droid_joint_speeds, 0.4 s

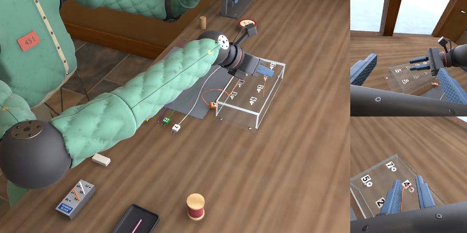R joints 96 28 -97 105 54 -43 -144, 838 136 82, 57 56 -59, 79 -57 23, 26. L joints 32 50 -5 123 -100 56 2, 745 304 219, 69 -69 -22, -68 -72 12, 110. Torso joints 462. Camera 972 -716 709, -33 65 -69, 91 40 -5

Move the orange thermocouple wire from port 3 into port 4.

[0.05, -0.01, 0.02, 0.01, 0.05, -0.03, 0.00, 0.76, 0.00, 0.00, 0.00, 0.00, 0.00, 0.00, 0.00, 0.00, 0.000]
